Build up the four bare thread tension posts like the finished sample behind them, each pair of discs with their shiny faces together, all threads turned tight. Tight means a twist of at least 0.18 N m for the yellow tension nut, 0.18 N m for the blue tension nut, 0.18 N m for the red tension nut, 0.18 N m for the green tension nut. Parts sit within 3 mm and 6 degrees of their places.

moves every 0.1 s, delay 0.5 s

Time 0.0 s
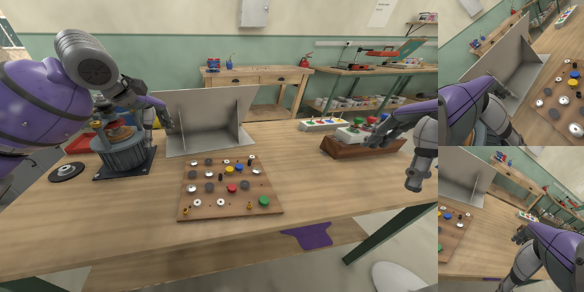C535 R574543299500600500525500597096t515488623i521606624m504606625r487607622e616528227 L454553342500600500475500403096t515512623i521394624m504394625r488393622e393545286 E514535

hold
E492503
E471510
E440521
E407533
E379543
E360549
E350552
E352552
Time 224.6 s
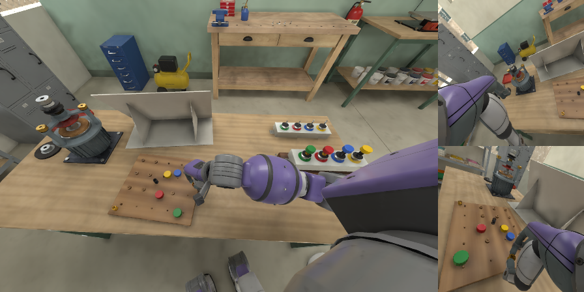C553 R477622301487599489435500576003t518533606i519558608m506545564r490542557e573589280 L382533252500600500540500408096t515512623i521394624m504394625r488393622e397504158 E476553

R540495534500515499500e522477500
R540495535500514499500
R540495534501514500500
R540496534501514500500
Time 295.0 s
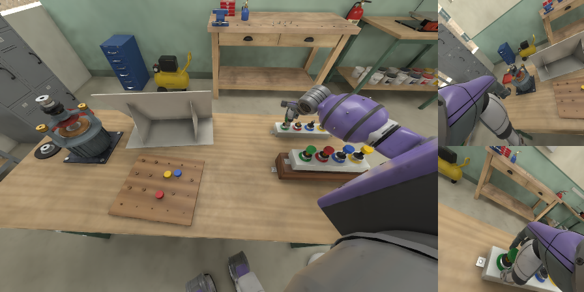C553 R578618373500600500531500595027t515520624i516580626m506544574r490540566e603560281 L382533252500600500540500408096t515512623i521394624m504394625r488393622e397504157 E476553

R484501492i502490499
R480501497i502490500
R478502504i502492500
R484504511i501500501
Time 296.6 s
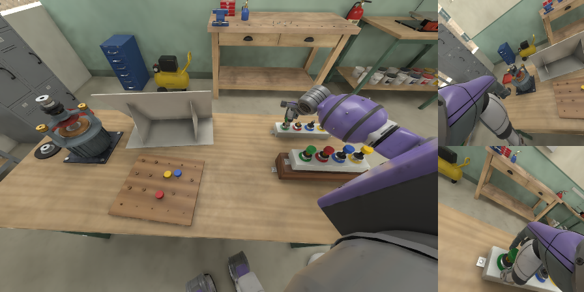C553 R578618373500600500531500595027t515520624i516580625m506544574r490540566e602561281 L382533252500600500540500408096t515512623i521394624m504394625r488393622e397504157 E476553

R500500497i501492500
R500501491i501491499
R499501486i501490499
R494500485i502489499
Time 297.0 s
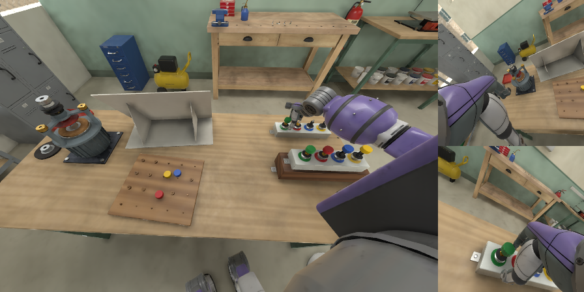C553 R581618371500600500531500595027t515520624i513579626m506544574r490540566e605558280 L382533252500600500540500408096t515512623i521394624m504394625r488393622e397504158 E476553

R488500487i502490499
R483501492i502491499
R480501498i502494499
R482501505i501500500
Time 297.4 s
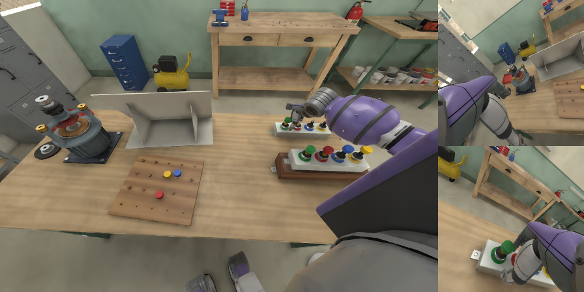C553 R581618369500600500531500595027t515519624i513578626m506544574r490540566e606557279 L382533252500600500540500408096t515512623i521394624m504394625r488393622e397504157 E476553

R487501511i501504501
R493501514i500506501
R499500514i500508501
R505500513i499509501
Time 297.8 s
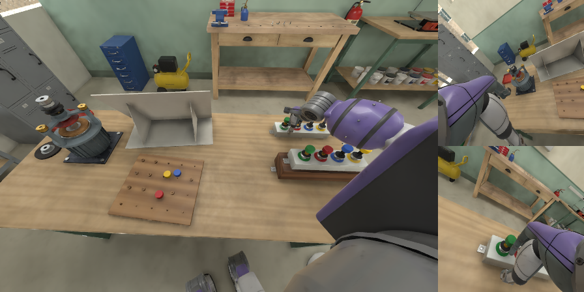C553 R577618365500600500532500595020t515519624i515566624m506543574r490540566e607556277 L382533252500600500540500408096t515512623i521394624m504394625r488393622e397504158 E476553

R510500511i499508501
R515500507i498506501
R518500502i498506501
R519501495i498503500e510487495
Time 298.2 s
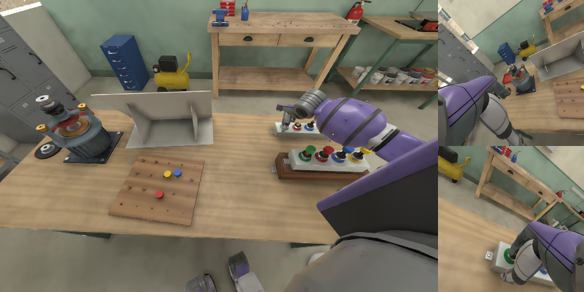C553 R572618369500600500531500595021t515520624i517567625m506544574r490540566e603561280 L382533252500600500540500408096t515512623i521394624m504394625r488393622e397504158 E476553

R514501489i498497499
R508501485i498495499
R501501484i499493499
R495500485i500491500
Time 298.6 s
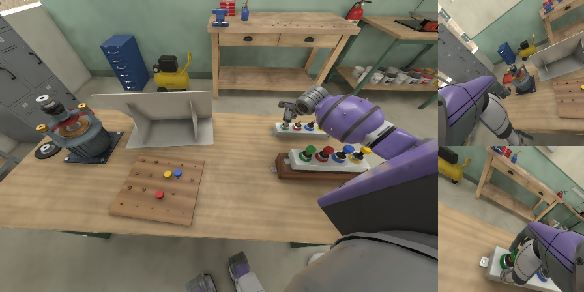C553 R576618373499600500530500595026t515520624i517578626m506544574r490540566e602562282 L382533252500600500540500408096t515512623i521394624m504394625r488393622e397504157 E476553

R489500488i501491500
R484500492i502490500
R480501497i502489499
R478502504
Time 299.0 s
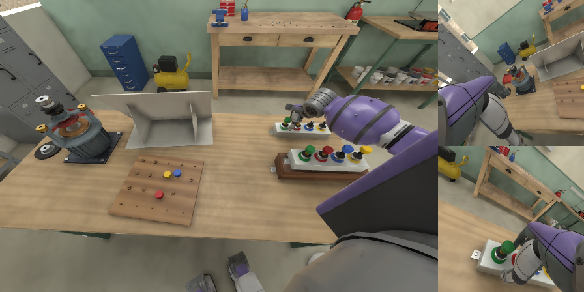C553 R581619369500600500531500595028t515519624i513581625m506544574r490540566e606557279 L382533252500600500540500408096t515512623i521394624m504394625r488393622e397504158 E476553

R484503511i501500500
R492502515i500504501
R499500515i500506501
R505500514i499507501
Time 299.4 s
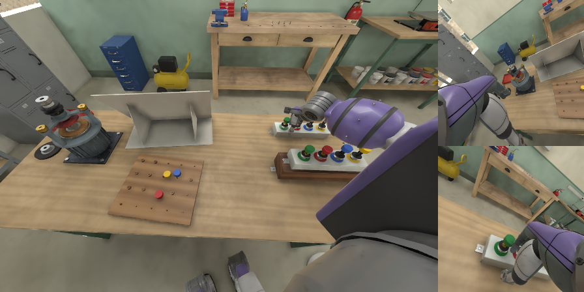C553 R577618365500600500533500595023t515519624i514571625m506543574r490540566e607555277 L382533252500600500540500408096t515512623i521394624m504394625r488393622e396504158 E476553

R511500512i499509501
R515501507i499508501
R518500501i498508501
R519501494i498504500
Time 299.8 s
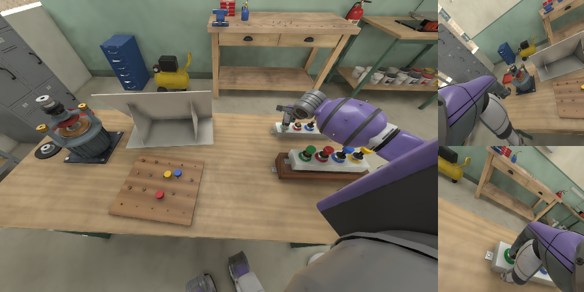C553 R572619369500600500531500595020t515520624i516566624m506544574r490540566e603561280 L382533252500600500540500408096t515512623i521394624m504394625r488393622e397504158 E476553

R515501489i498498499
R508501486i498495499
R501500485i499493499
R495500485i501492500
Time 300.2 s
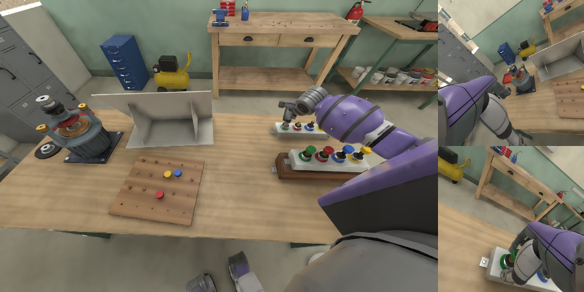C553 R576619373499600500530500595026t515520624i517577626m506544574r490540566e602561282 L382533252500600500540500408096t515512623i521394624m504394625r488393622e397504157 E476553

R492500488i501491500
R492500493i502490500
Ri502490500
R495502499i502492499
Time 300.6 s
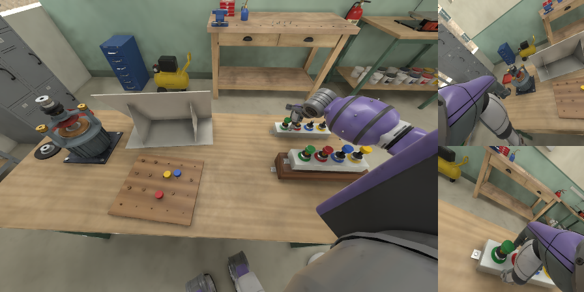C553 R581619369500600500531500595028t515519624i513581625m506544574r490540566e605557279 L382533252500600500540500408096t515512623i521394624m504394625r488393622e397504158 E476553

hold
Ri502499500
R496503500i501501501
R490503500i501503501
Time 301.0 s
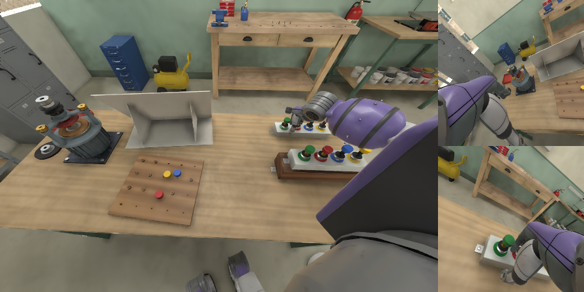C553 R579618365500600500532500595025t515519624i514575625m506543574r490540566e607555277 L382533252500600500540500408096t515512623i521394624m504394625r488393622e397504158 E476553

R485503501i501505501
R484502505i501507501
R486501510i501510501
R492501515i500511501
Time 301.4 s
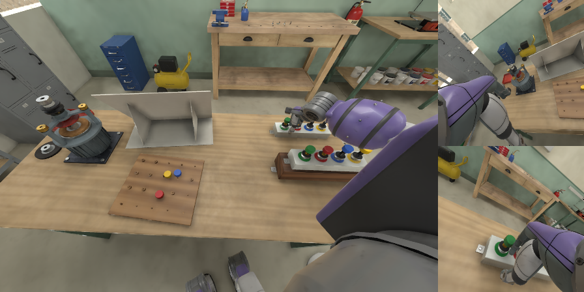C553 R579618365500600501532499595021t515520624i515568624m506543574r490540566e608555277 L382533252500600500540500408096t515512623i521394624m504394625r488393622e397504158 E476553

R498501517i499511501
R505500516
R510500512i499504500
R514500507i499502500
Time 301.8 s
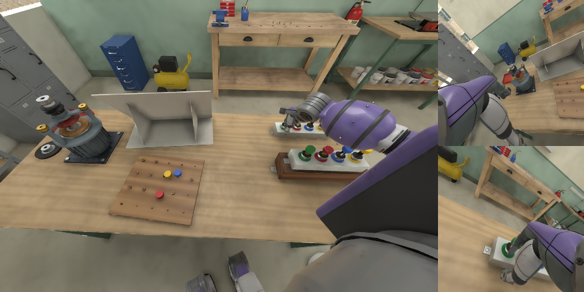C553 R573619366500600500531500595021t515520624i516567625m506544574r490540566e606558278 L382533252500600500540500408096t515512623i521394624m504394625r488393622e397504158 E476553

R517500502
R517500496i498499500
R514500490i498496500e512486493
R508501486i499494500e513484492
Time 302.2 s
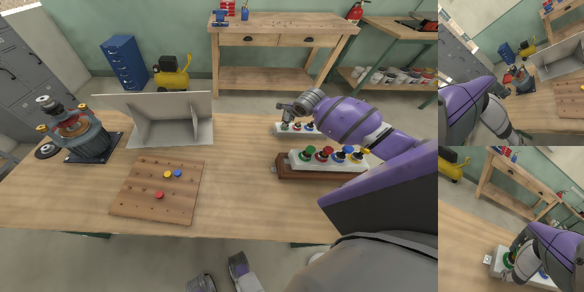C553 R573619372500600500531500595026t515520624i516577626m506544574r490540566e601562282 L382533252500600500540500408096t515512623i521394624m504394625r488393622e397504158 E476553

R502500484i500492499e511487491
R495500485i500491499
R490500487i501491499
R484501492i502491499
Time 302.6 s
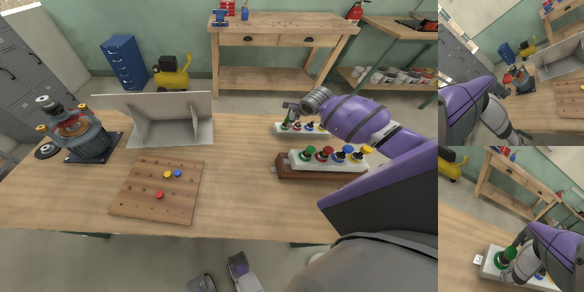C553 R579619372500600500531500595028t515519624i515581626m506544574r490540566e603560281 L382533252500600500540500408096t515512623i521394624m504394625r488393622e397504157 E476553

R480501497
R478502504i502496500
R484503511
R491502515i500505501
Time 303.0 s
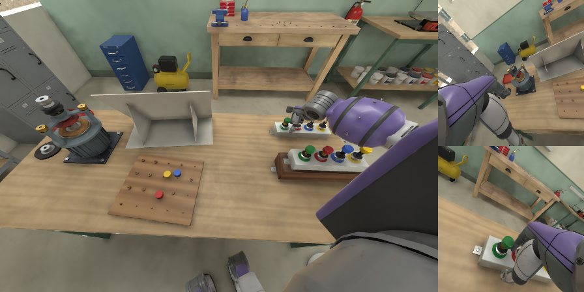C553 R580619366500600500532500595027t515519624i513578625m506544574r490540566e607555277 L382533252500600500540500408096t515512623i521394624m504394625r488393622e397504158 E476553

R498500516i499506501
R505499515i499506501
R510500512i499507501
R514500507i499506501
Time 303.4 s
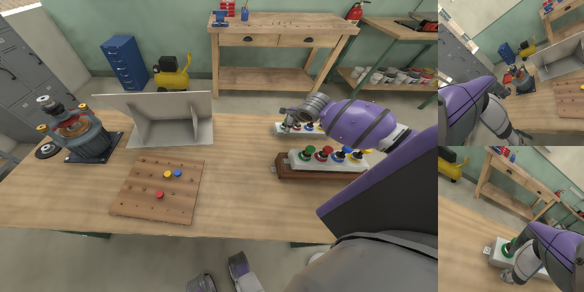C553 R573619366500600500532500595021t515520624i516567624m506544574r490540566e606557278 L382533252500600500540500408096t515512623i521394624m504394625r488393622e397504158 E476553

R517500504500498500500i498507501
R515500504500492499500i498504500
R510500504500486499500
R503499506500482500500i499498499
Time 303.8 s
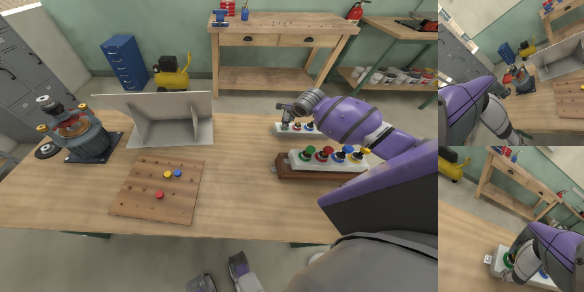C553 R573619372499600500531500595022t515520624i516570625m506544574r490540566e602562282 L382533252500600500540500408096t515512623i521394624m504394625r488393622e397504158 E476553

R501498506500480500500i500497500
R501499504500475500500i500497500
R501500501500471500500
R501500500500469500500
